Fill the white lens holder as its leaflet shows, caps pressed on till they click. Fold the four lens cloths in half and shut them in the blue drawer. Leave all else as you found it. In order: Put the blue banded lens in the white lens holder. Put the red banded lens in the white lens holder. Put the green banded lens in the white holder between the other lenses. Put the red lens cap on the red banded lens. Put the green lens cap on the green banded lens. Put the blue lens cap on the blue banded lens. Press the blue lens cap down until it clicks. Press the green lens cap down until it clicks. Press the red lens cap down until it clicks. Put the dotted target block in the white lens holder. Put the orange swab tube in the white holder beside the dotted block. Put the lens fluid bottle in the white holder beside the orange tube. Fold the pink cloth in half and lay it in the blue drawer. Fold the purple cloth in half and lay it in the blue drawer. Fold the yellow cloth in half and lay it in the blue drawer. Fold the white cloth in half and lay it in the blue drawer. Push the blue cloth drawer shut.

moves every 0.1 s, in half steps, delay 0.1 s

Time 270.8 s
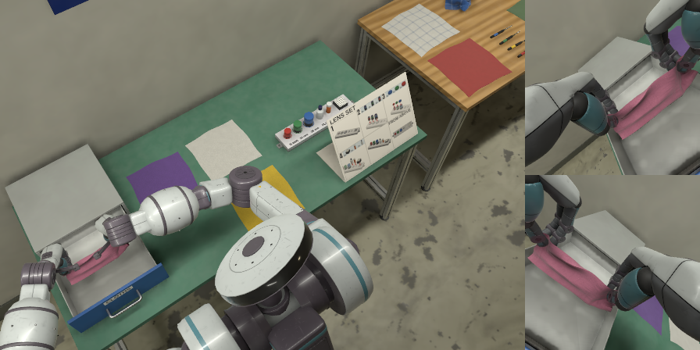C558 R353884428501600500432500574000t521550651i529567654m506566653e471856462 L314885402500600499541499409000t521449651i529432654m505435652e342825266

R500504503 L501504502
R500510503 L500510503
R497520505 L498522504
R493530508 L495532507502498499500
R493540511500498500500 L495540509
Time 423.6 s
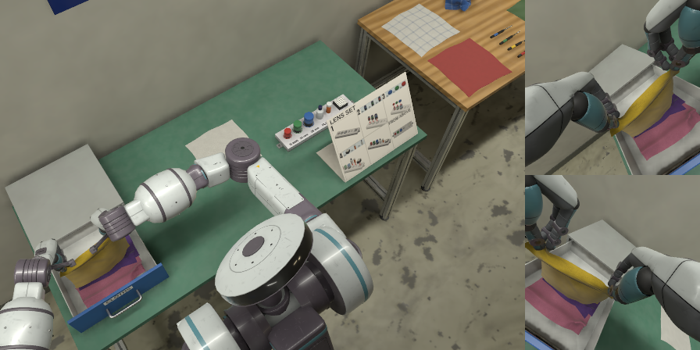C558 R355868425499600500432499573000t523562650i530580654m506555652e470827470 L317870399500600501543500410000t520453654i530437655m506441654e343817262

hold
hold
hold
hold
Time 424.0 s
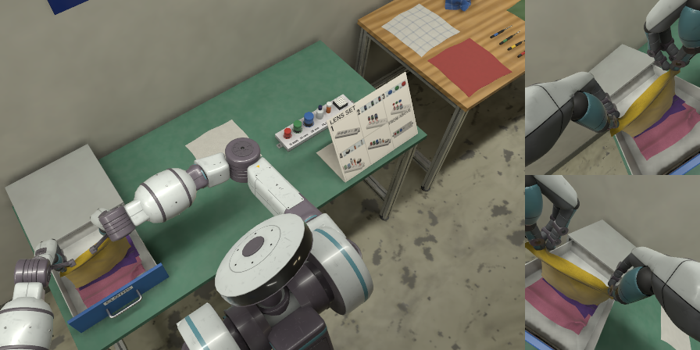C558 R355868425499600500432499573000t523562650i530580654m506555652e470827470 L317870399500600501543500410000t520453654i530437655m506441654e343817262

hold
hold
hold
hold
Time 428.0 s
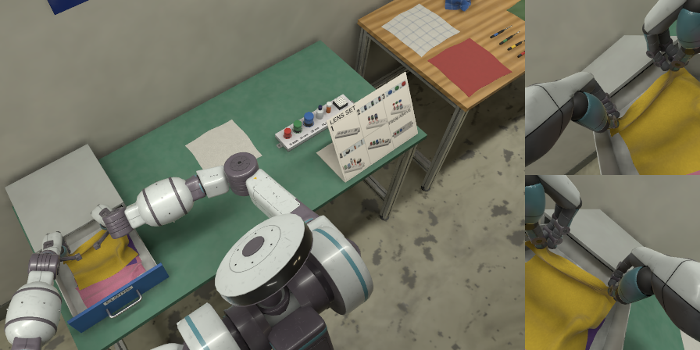C558 R338903450494599510432488572000t523562650i530580654m506555652e469843466 L301904424493599510542512410000t520453654i530437655m506441654e336829285

hold
R500500500
L500500500
hold
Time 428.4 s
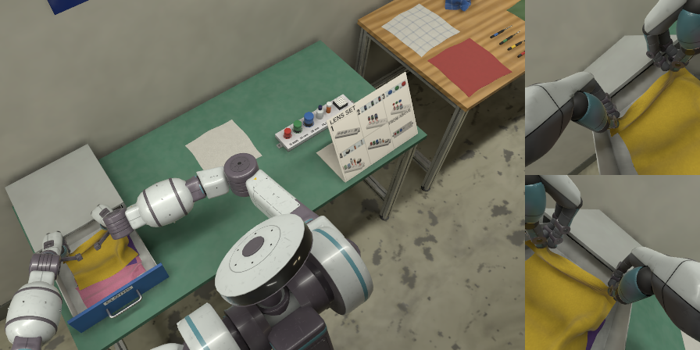C558 R338904451493599512432487572000t523562650i530580654m506555652e469844466 L300905425492599511542513410000t520453654i530437655m506441654e336829286

L500502500
hold
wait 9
R500502497497500500500 L502502496499500498500
R505506493493500498500e500496500 L504506492496500495500
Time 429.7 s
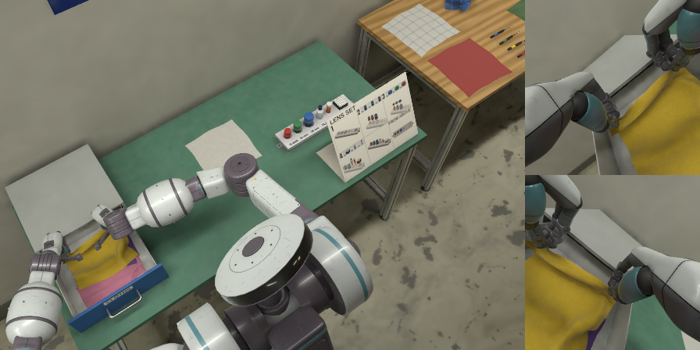C558 R338904451493599511432487572000t523562650i530580654m506555652e469844466 L300905425492599511542513410000t520453654i530437655m506441654e336829286

R510510487489500493500 L509510485491500492500
R513510482484500490500 L512512480486500489500
R517514473479500486500 L515514475479500486500
R517510471477500485500 L516510472477500485500
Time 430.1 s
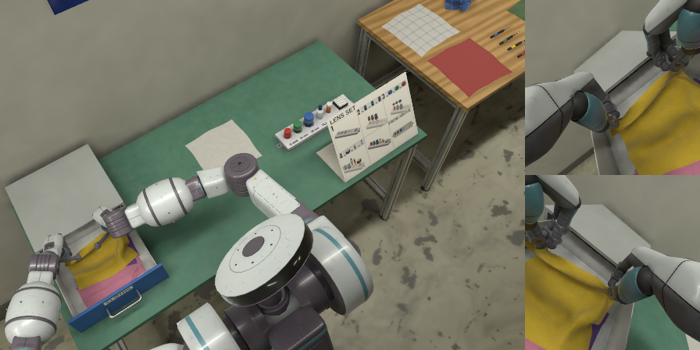C558 R340906448497600504431495573000t523562650i530580654m506555652e469844466 L302907422497600505543506410000t520453654i530437655m506441654e336828286

R519508469476500483500 L517508471476500483500
R520508471476500483500 L519508469476500483500
R519508472476500483500 L522508470476500483500
R519510472477500485500e493506495 L521510472476500483500
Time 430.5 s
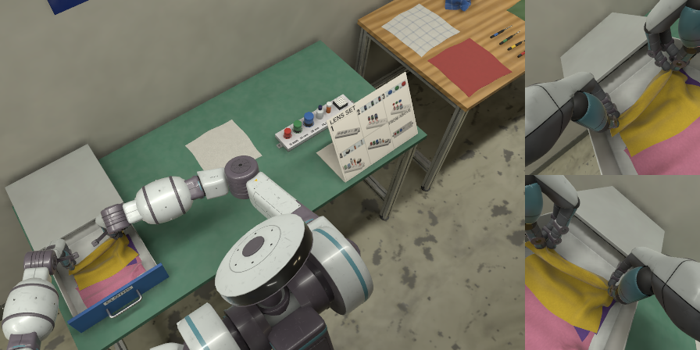C558 R344908441508599487432515572000t523562650i530580654m506555652e469846465 L306909415508599489542486410000t520453654i530437655m506441654e335827288

R519512472480500485500 L518512475477500485500
R517512476482500487500 L517512476480500488500
R512508483487500490500 L512508483485500491500
R507506489491500495500 L507504489489500493500t503477492
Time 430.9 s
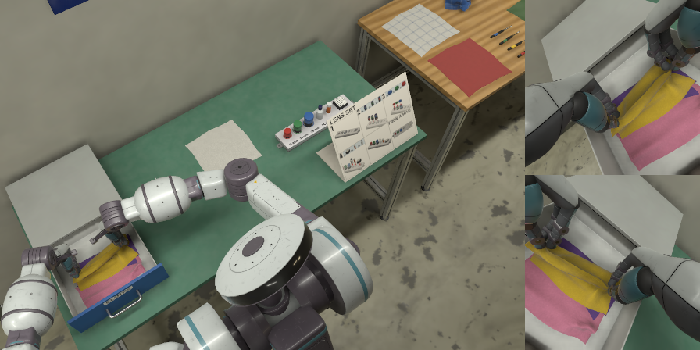C558 R349910435518595473434532568000t523562650i530580654m506555652e468848464 L311911409519595474540469414000t520453654i530437655m506441654e335828291

R503502495495500497500 L503502495
hold
R500500500
hold
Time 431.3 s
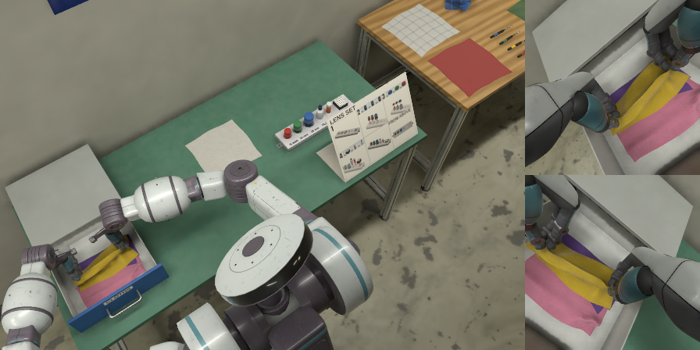C558 R350910433521593469435537567000t523562650i530580654m506555652e468849463 L312912407521593470539464415000t520453654i530437655m506441654e335828292

hold
R502498499 L500498500
R503498495500502500500 L502498499500502500500
R508498491500506500500 L503496497500506500500
R510498487500508500500 L503496497500510500500
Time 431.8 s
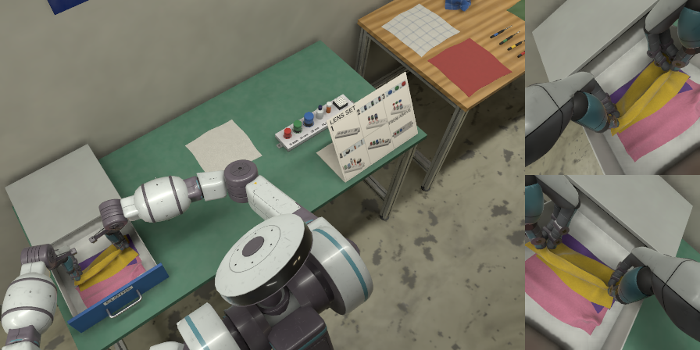C558 R350910433521593469436537567000t523562650i530580654m506555652e468849463 L312912407521593470538463415000t520453654i530437655m506441654e335828292

R512498483502510499500 L503496497499510498500
R513498482502510499500 L505498496497510500500e498490504
R514500479500510500500 L505502496498512501500
R514502479500510500500 L505504496500512500500
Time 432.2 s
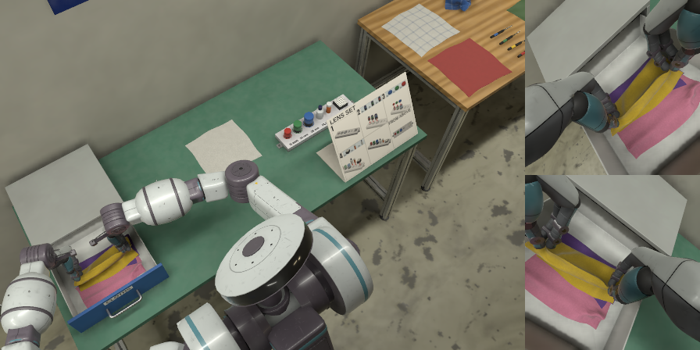C558 R352910429519593468441537572000t523562650i530580654m506555652e469850464 L313911406519593467532463413000t520453654i530437655m506441654e334827292

R512506480499510498500e502502499 L505508496500510500500
R510510484499508498500 L503510497500508500500
R505512491500506500500 L502512499
R502518496 L500516500
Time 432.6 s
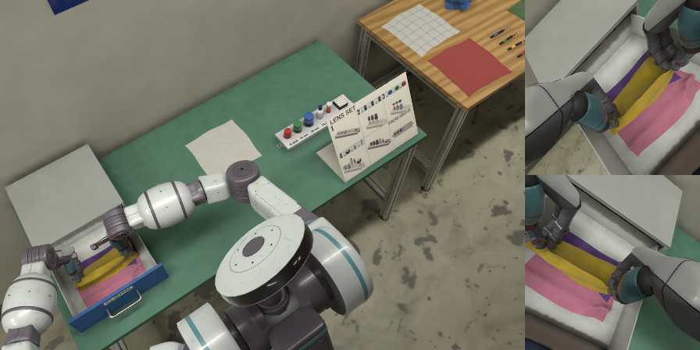C558 R355911425516593466446537575000t523562650i530580654m506555652e470851464 L314912405516593466526463411000t520453654i530437655m506441654e334827292

R500514500 L498512501
R500510500 L500508500
L500504500
R500502500
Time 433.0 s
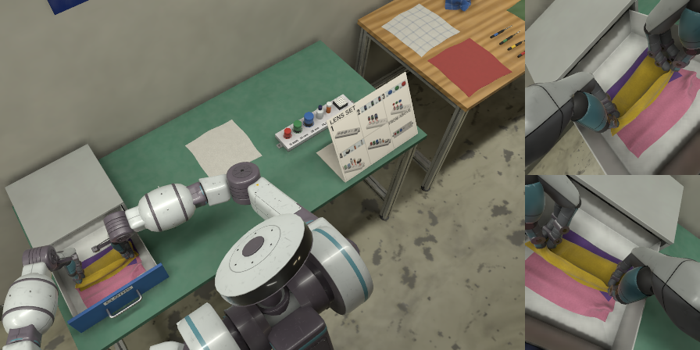C558 R355914425516593466447537576000t523562650i530580654m506555652e470853463 L313915405516593466525463411000t520453654i530437655m506441654e334828293

hold
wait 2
R502502499 L502502499
R503504497503500500500 L503504497503500500500
R503508497 L503508497
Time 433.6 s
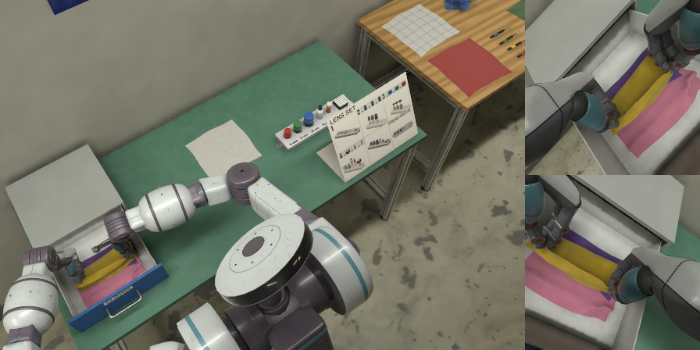C558 R355914425516593466447537576000t523562650i530580654m506555652e470853463 L314915405516593466525463411000t520453654i530437655m506441654e335828293

R503510497504500502500 L503510497504500502500
R500510500505498503500 L503510497505500503500
R498506504508496504500 L502508499507498502500
R495502509508494504500 L498504501508496504500
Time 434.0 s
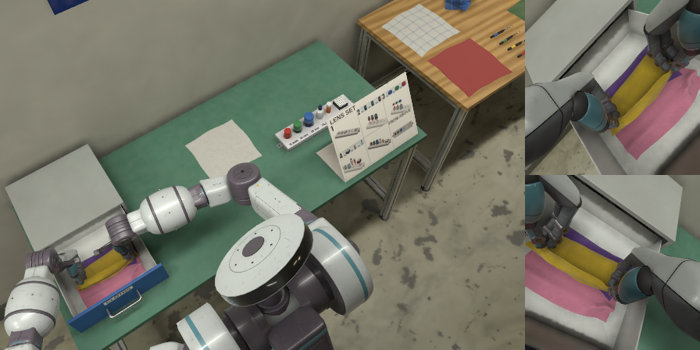C558 R355916425515594469446534577000t523562650i530580654m506555652e471854463 L314917405515594469526466410000t520453654i530437655m506441654e335828291

R493500513509494505500 L497502505509496505500
R491500518509494505500 L496502508511494504500
R491500520509494505500 L495500509511494504500
R491500520508496504500 L495500509509494505500
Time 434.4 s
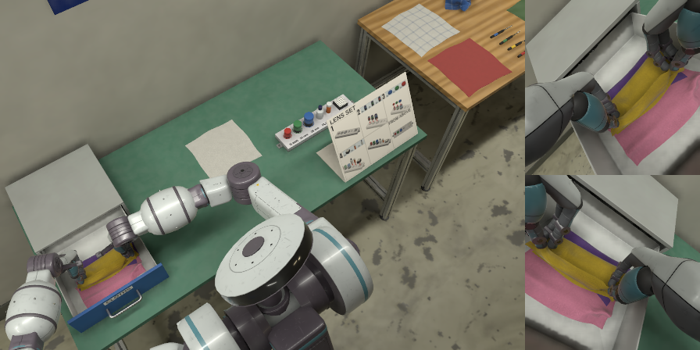C558 R354916427513596476442527577000t523562650i530580654m506555652e471853464 L314918406513596475530472409000t520453654i530437655m506441654e335829288

R491500518508496504500 L495500509509494505500
R490500516509494505500e499488506 L495500507509494505500
R490500513509494505500 L495500507509494505500
R492500512508494507500 L495500504509494505500
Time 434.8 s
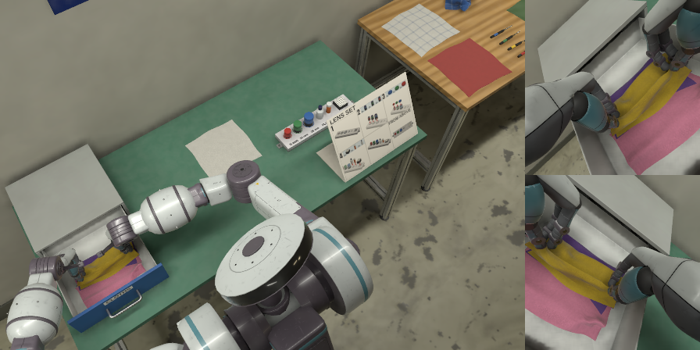C558 R352916432511598483438520576000t523562650i530580654m506555652e471851464 L312918408511598482534479408000t520453654i530437655m506441654e336829286

R493498511507496505500 L497500505509494505500
R498500510505496503500
R497500505 L500500503503498503500
L498500501
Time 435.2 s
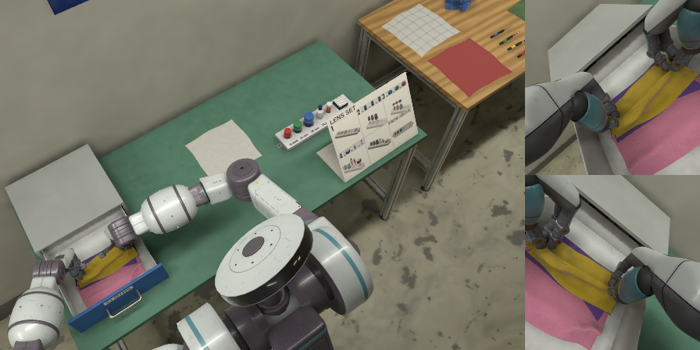C558 R350916434508599488435515574000t523562650i530580654m506555652e471850465 L312918409508599488538486409000t520453654i530437655m506441654e336829284

hold
R500500500
hold
hold
R500502500505500503500 L500502500504500502500
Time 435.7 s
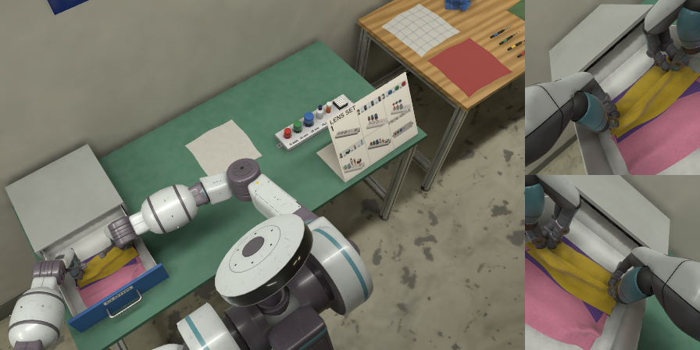C558 R350916434508599488434514574000t523562650i530580654m506555652e471850465 L311918410507599488539486409000t520453654i530437655m506441654e336829284

R502504499508500507500 L502504499509500505500
R502504496511500507500 L502506496511500507500
R502504496512500508500 L502504496511500507500
R500504497512500508500 L500504497511500507500
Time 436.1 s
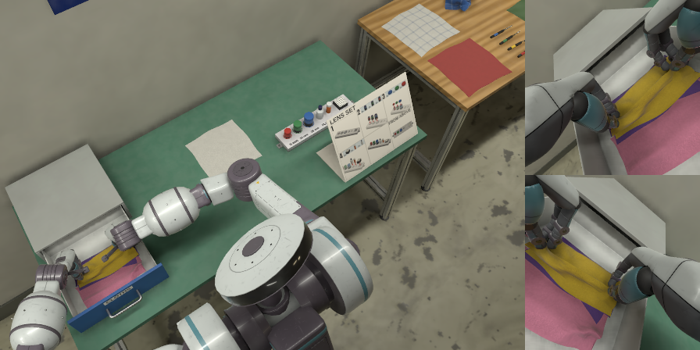C558 R350917434504600494434507575000t523562650i530580654m506555652e472851465 L311918409504600494539493408000t520453654i530437655m506441654e337829281

R502506499511500507500 L502506499511500507500
hold
L499502498504500502500
hold
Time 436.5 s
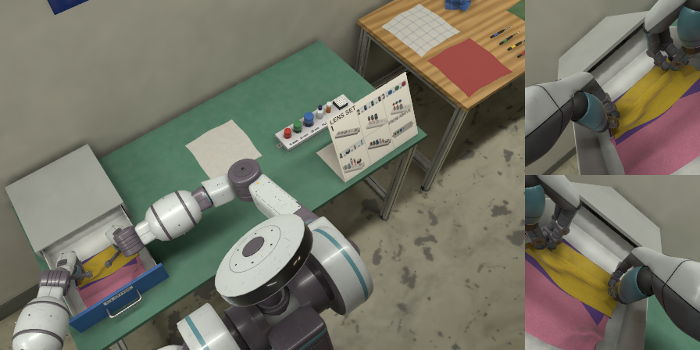C558 R350918434500600500434500575000t523562650i530580654m506555652e472851465 L312919410500600500539500408000t520453654i530437655m506441654e338829278

hold
L501500502
hold
R500502500
R500504500 L500502500
L500504500
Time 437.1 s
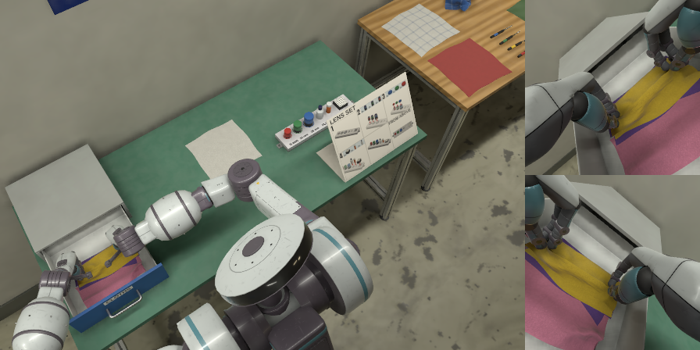C558 R350918434500600500434500575000t523562650i530580654m506555652e472851465 L311919410500600500539500408000t520453654i530437655m506441654e338829278

R500504500
L500502500
R500504500 L500502500
R500504500 L500504500
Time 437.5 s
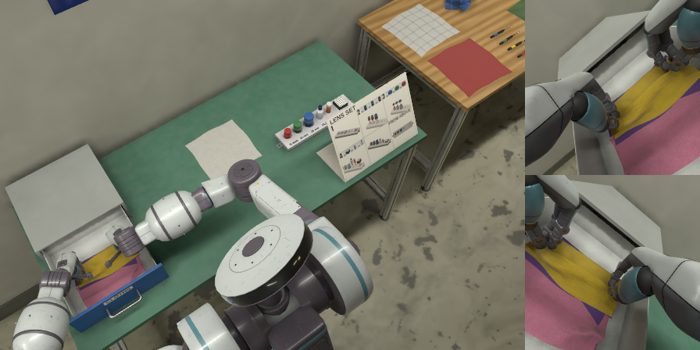C558 R350919434500600500434500575000t523562650i530580654m506555652e472852465 L312920409500600500539500408000t520453654i530437655m506441654e338829278

hold
R500504500 L500504500
hold
hold
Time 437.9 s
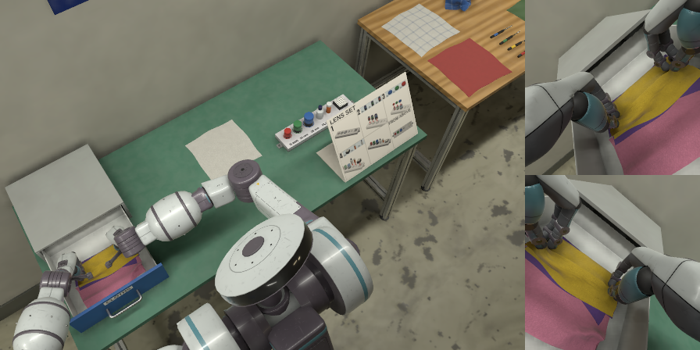C558 R350919434500600500434500575000t523562650i530580654m506555652e472852465 L312921410500600500539500408000t520453654i530437655m506441654e338830278

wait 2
Rt500507497m501500500 Li499514494
R498500501t499494501i500501500m500508502 L498500501t502490496i499502499m500493501
R498500504t498470505i500513501m498532506 L495500504t501515499i500478502m500471503
R497500505t498459504i500522501m499540503 L495500507t501532500i499465501m500457503
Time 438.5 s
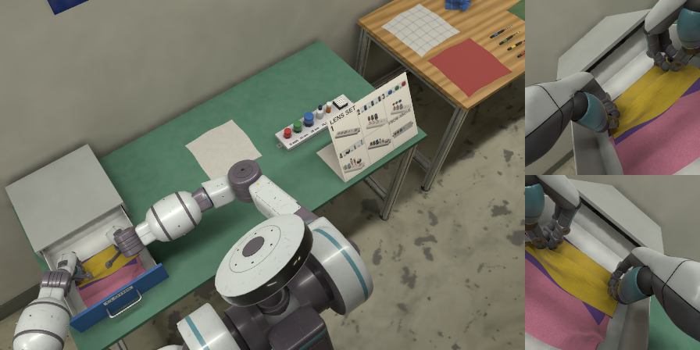C558 R350919434500600500434500575000t524561650i530581654m507558652e472852465 L311921410500600500539500408000t520452654i531435655m506438654e338830278

R495502507t498459503i500520501m500538502 L497500505t501534501i499464499m500467501
R497500505t499474499m501519498 L497500505t500524500i499479498m500486498
R497500505t500486499i500504500m500510499 L497500505i500491498m500494497
R497500505t500494499m500504499 L497500505t500504499
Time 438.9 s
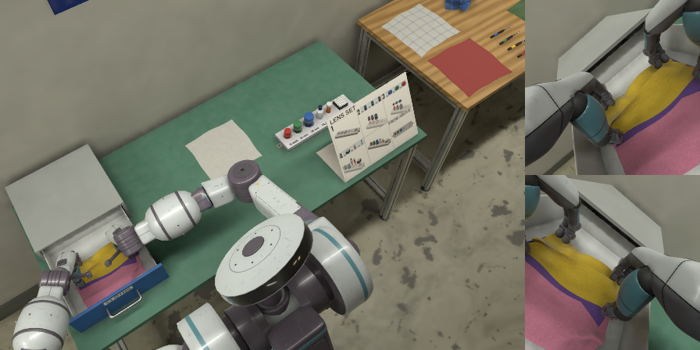C558 R349919436500600500434500575065t521516654i530602655m506600655e472852465 L310921411500600500539500408065t521485654i530399655m505401655e338830279

R497500505 L497500505
R497500505 L497500505
R497500505 L498500507
R497502505 L497500505
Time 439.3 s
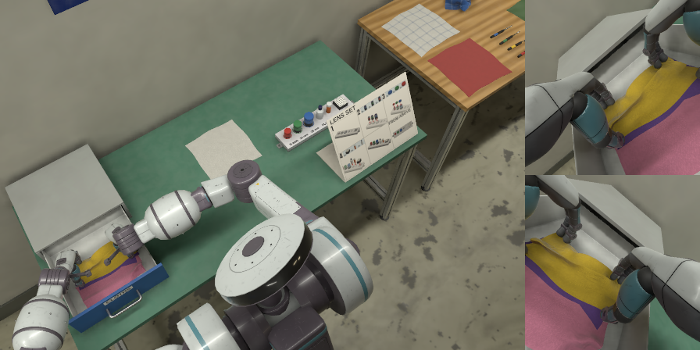C558 R348919437500600500434500575070t521513653i530603655m506603655e472852465 L310921412500600500539500408070t521488653i530397654m505397654e338830280

R497502505 L497502505
R497504505 L497504505
R497504505 L497504505
R497504505 L495502504
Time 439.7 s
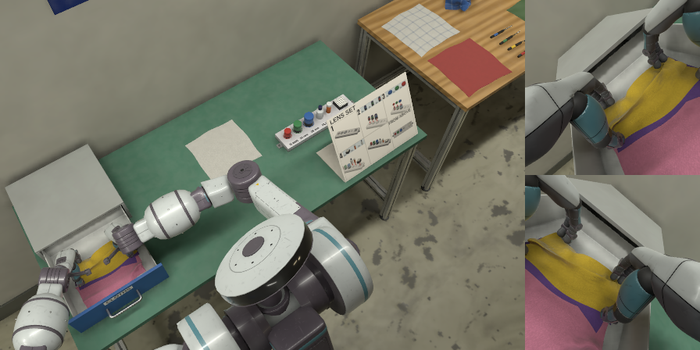C558 R348920438500600500434500575070t521513653i530603655m506603655e472852465 L309921413500600500539500408071t521488653i530397654m505397654e337831281

R497502505 L497502505
R495502504 L497504505
R497504505 L497504505
R497504505 L497502505
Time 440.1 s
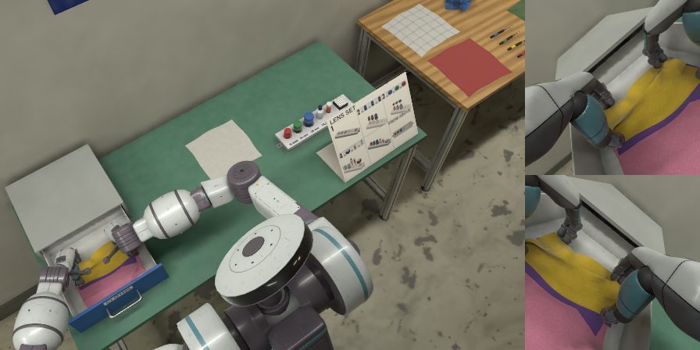C558 R347921439500600500434500575070t521513653i530603655m506603654e471853464 L308922414500600500539500408071t521488653i530397654m505397654e337831283

R497504505 L495502507
R497504505 L495504507
R497504505 L497504505
R497504505 L498504504
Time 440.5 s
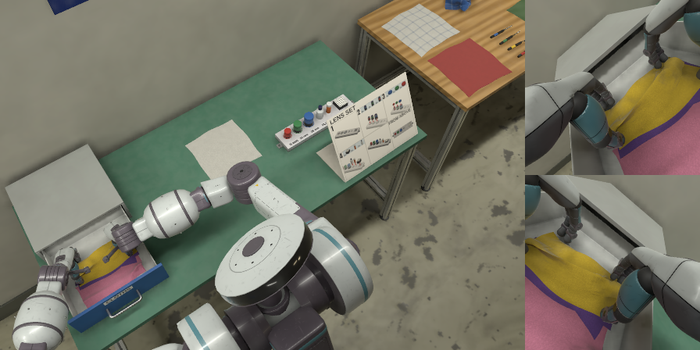C558 R346922440500600500434500575070t521513653i530603655m506603654e471853464 L307923415500600500539500408071t521488653i530397654m505397654e337832284

R497502505 L497502505
hold
R498500501
hold
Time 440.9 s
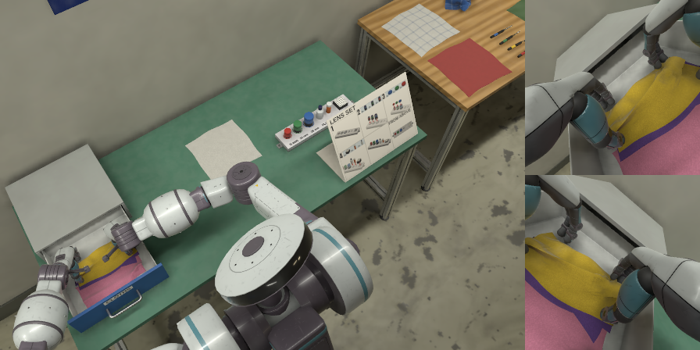C558 R346922441500600500434500575070t521513653i530603655m506603654e471853464 L307923416500600500539500408071t521488653i530397654m505397654e337833285

hold
R500490500 L500490500
R500478500 L500476500
R500458500 L500458500
R502446499e499470511 L502446499
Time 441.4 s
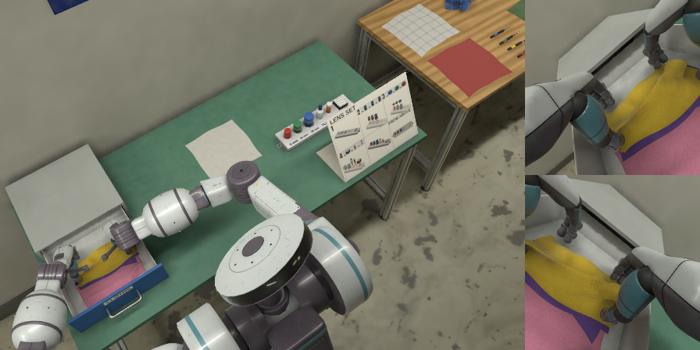C558 R345919441500600500434500575070t521513653i530603655m506603654e471852464 L307920416500600501540501408071t521488653i530397654m505397654e337832284

R503438497500498500500e500464513 L503440495499498498500
R506438495e503468513 L507440489499496498500
R511442488500496500500e506472513 L511442481500496500500
R515446483500494500500e507474512 L515450475498496501500
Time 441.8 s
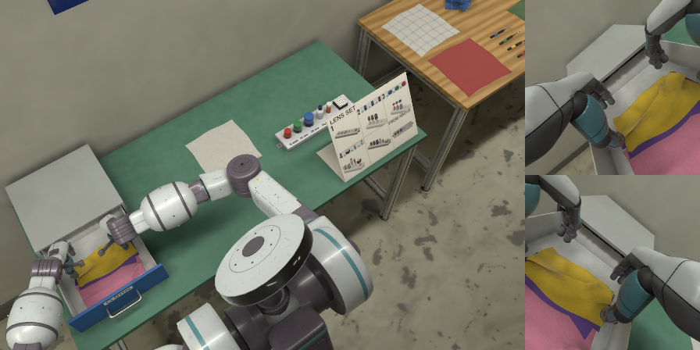C558 R346906440500600500433500574070t521513653i530603655m506603654e471846467 L308907415500600500541500409071t521488653i530397654m505397654e337828281

R515458483e506478511 L514458476500496500500
R510472487 L512472483
R506488495 L505490491499498498500
hold
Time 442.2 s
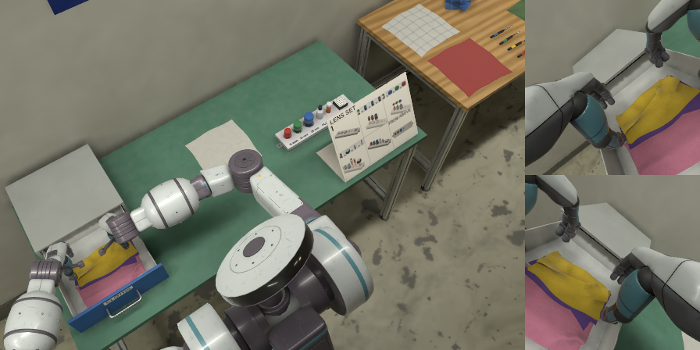C558 R349899437499600500431499573070t521513653i530603655m506603654e473842469 L311900410500600500543501410071t521488653i530397654m505397654e338825275

hold
hold
R497502503t500503500i500499500m500498500
R495506504t500507500i500495500m500495500
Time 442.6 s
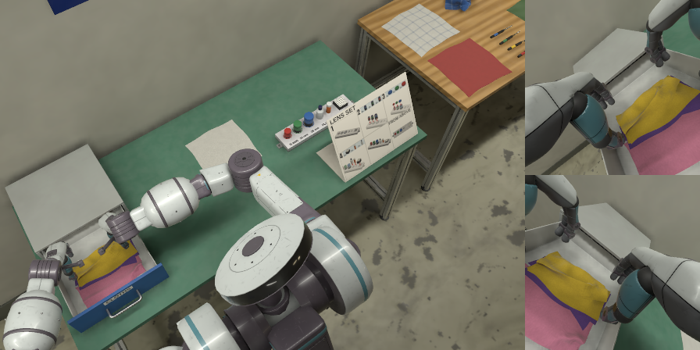C558 R349898437500600500431500573070t521513653i530603655m506603654e473842469 L310900410500600500544500410071t521488653i530397654m505397654e338825275

R492512509t500510500i500492500m500491500
R489518514t500511500i500489500m500490500 L500500500
R485522520500498500500t500510500i500489500m500489500
R484524518t500509500i500489500m500489500
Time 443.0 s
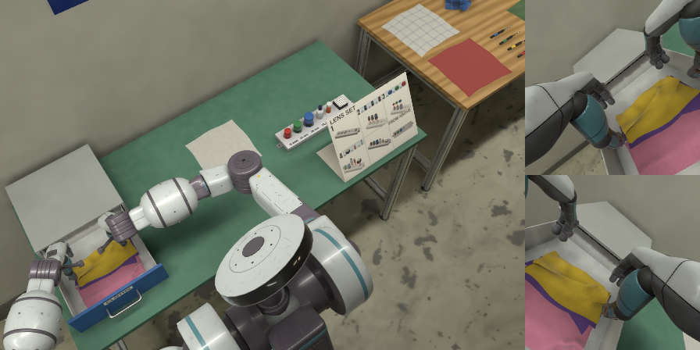C558 R347901439500600500431500573050t522524653i530593655m506593655e472843468 L310900410500600500544500410071t521488653i530397654m505397654e338825275

R485526517500500500500t500508500i500494500m500495500
R486528514t500502500i500495500m500495500
R487528513500500500500t500503500
R492530512t500502499i500496499e496508495
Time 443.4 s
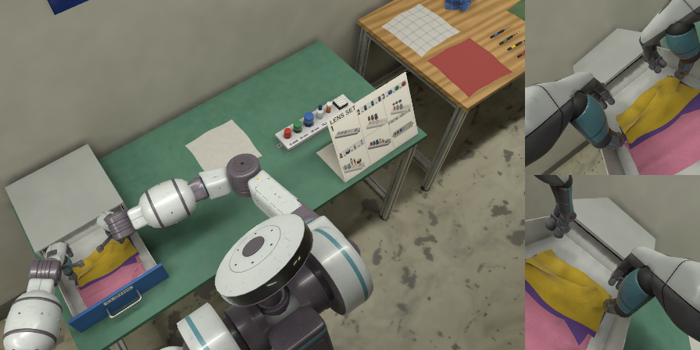C558 R344907443500600500431500572034t522531653i530585655m506585655e471845467 L310900410500600500544500410071t521488653i530397654m505397654e338825275

R493530511t500501500i500499500
R495530509t500501500
R495532507
R497532505
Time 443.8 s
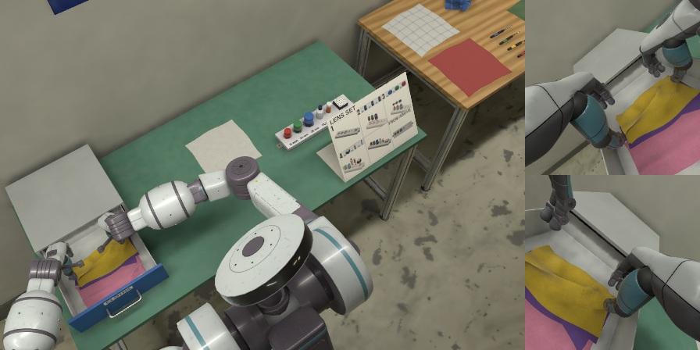C558 R343913445501600500431501572030t522533653i530583655m506583655e470848465 L311900410500600500544500410071t521488653i530397654m505397654e338825275

R498532504
R500528503
R498520501
R500510500
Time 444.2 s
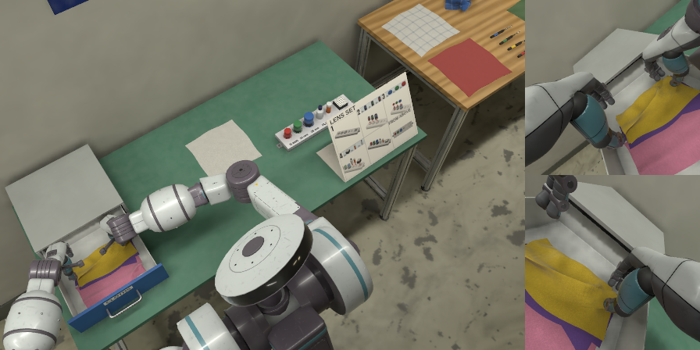C558 R342919446500600500431500572030t522533653i530583655m506583655e470851464 L310900410500600500544500410071t521488653i530397654m505397654e338825275

R500504500
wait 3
Ri500499500
Rt500503500i500495500m500496500
Rt500505500i500494500m500495500
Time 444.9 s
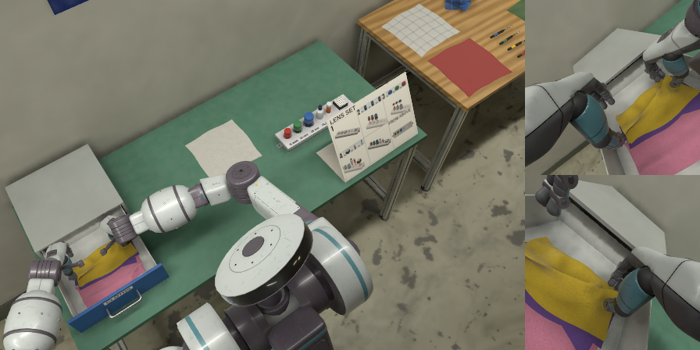C558 R342920446500600500431500572030t522533653i530583655m506583655e470852464 L310900410500600500544500410071t521488653i530397654m505397654e338825275

Ri500494500m500495500
Rt499504500i500494500m500495500
Rt499504500i500494500m500495500
Rt500504500i500494500m500495500
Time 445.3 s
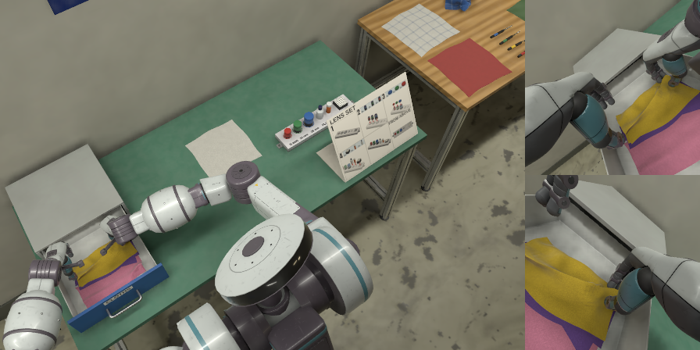C558 R342920446500600500431500572017t522538653i530575655m506576655e470852464 L310900410500600500544500410071t521488653i530397654m505397654e338825275

Rt500504500i500493500m500495500
Rt500504500i500493500m500495500
Rt500504500i500493500m500495500
Rt500505500i500493499m500494500
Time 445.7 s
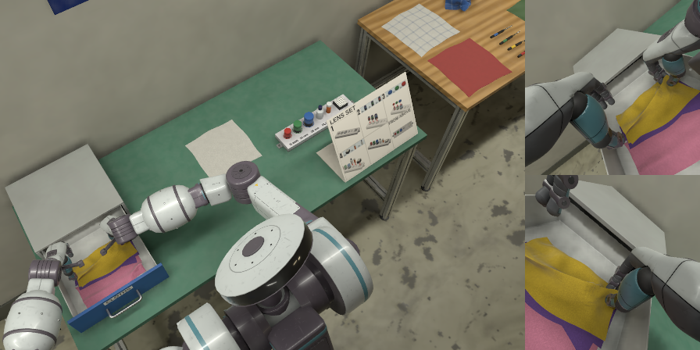C558 R342920446500600500431500572006t521543653i530567655m506570655e470852464 L310900410500600500544500410071t521488653i530397654m505397654e338825275

Rt500505500i500494499m500494500
Rt500505500m500494500
Rt500506500m500494500
Rt500506498i500495498m500498499
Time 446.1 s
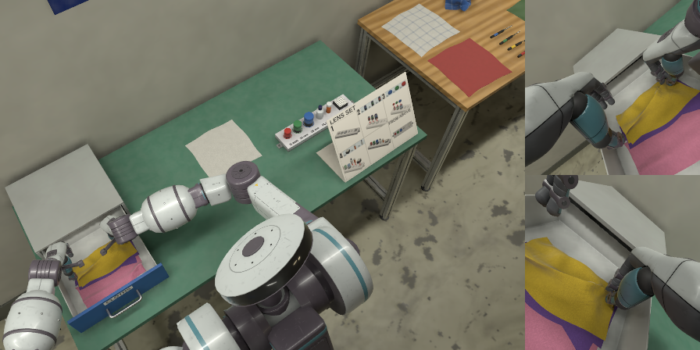C558 R342920446500600500431500572000t521545654i530563655m506563655e470852464 L310900410500600500544500410071t521488653i530397654m505397654e338825275

Rt501513496i500491497m500497498
Rt502519494i499488496m500495497
Rt502520494i499489496
hold
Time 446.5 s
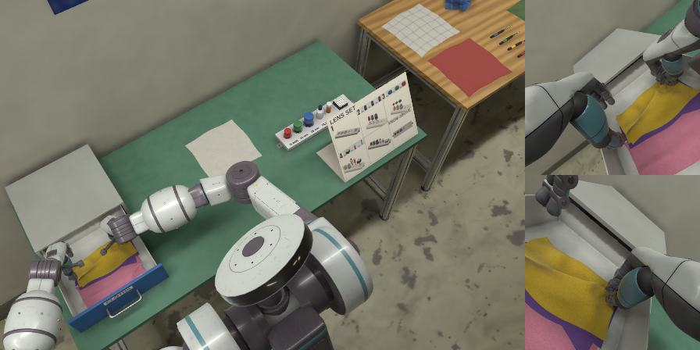C558 R342920446500600500431500572000t521546654i530563655m506561654e470852464 L310900410500600500544500410071t521488653i530397654m505397654e338825275

hold
R502498499
R503494497499500498500e500490503
R503486495496500498500e501486504
R507480492495500497500
R510482490495500497500
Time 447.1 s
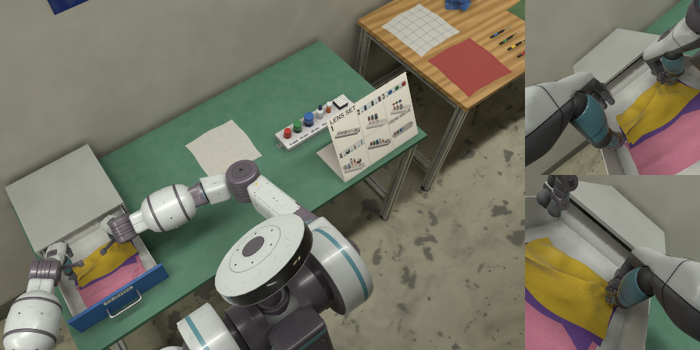C558 R343919445501600499431501572000t521546654i530563655m505560654e470851464 L310899410500600500544500410071t521488653i530397654m505397654e338825275

R511486488495500497500
R513492484495500497500
R515496483495500497500
R515500480
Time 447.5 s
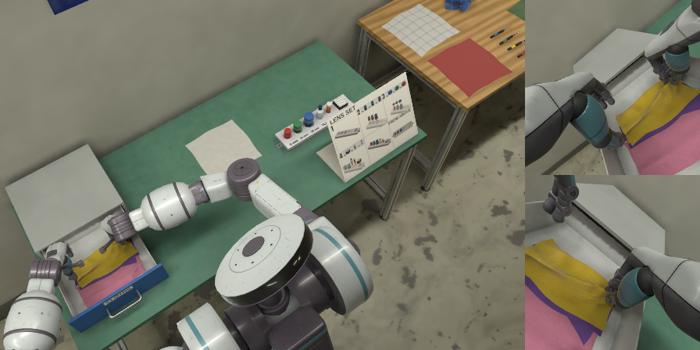C558 R345916442503600495431506572000t521546654i530563655m505560654e471850465 L310900410500600500544500410071t521488653i530397654m505397654e338825275

R516500479497500497500
R517500476496500495500
R515498480e503496503
R510500484
